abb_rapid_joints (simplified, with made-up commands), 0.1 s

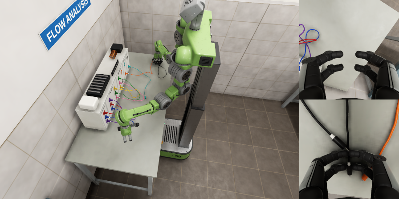R joints 57 3 28 59 145 109 74, 313 -560 -1, 0 0 -100, 97 24 0, 0, tips 18 -8 132, 18 7 132, -18 14 131, -18 -14 131. L joints 46 -15 76 49 124 144 11, 374 496 193, 0 0 -100, -40 92 0, 26, tips 18 21 131, 18 -21 130, -18 -21 131, -18 21 131. Torso joints 848. Base. Camera 125 1012 1284, 11 -62 -78, -98 -18 0
T_ROB_R: MoveAbsJ [57.4,2.6,28.0,58.9,145.2,108.6,73.9], v10, fine, tool0;
T_ROB_R: g_MoveTo 0.0;
T_ROB_R: Set_thumb [18.2,-7.9,132.1];
T_ROB_R: Set_index [18.4,7.0,132.2];
T_ROB_R: Set_middle [-18.4,13.8,130.6];
T_ROB_R: Set_ring [-18.4,-14.1,131.1];
T_ROB_L: MoveAbsJ [45.8,-15.1,76.3,49.5,123.6,143.6,11.1], v10, fine, tool0;
T_ROB_L: g_MoveTo 26.1;
T_ROB_L: Set_thumb [18.5,21.1,131.0];
T_ROB_L: Set_index [18.4,-21.0,130.3];
T_ROB_L: Set_middle [-18.4,-21.0,131.0];
T_ROB_L: Set_ring [-18.4,21.1,130.7];
Set_torso [847.5];
Set_base [0.0,0.0,0.0];

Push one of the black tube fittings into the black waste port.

T_ROB_R: MoveAbsJ [57.4,2.6,27.9,58.9,145.3,108.4,74.0], v20, fine, tool0;
T_ROB_R: g_MoveTo 0.2;
T_ROB_R: Set_thumb [18.2,14.1,112.1];
T_ROB_R: Set_index [18.4,-24.0,102.2];
T_ROB_R: Set_middle [-18.4,-17.2,105.6];
T_ROB_R: Set_ring [-18.4,16.9,105.1];
T_ROB_L: g_MoveTo 26.0;
T_ROB_L: Set_thumb [18.5,21.0,131.0];
T_ROB_L: Set_index [18.4,-21.5,130.4];
T_ROB_L: Set_middle [-18.4,-21.4,131.0];
T_ROB_L: Set_ring [-18.4,21.4,130.6];
Set_base [0.2,0.0,0.0];
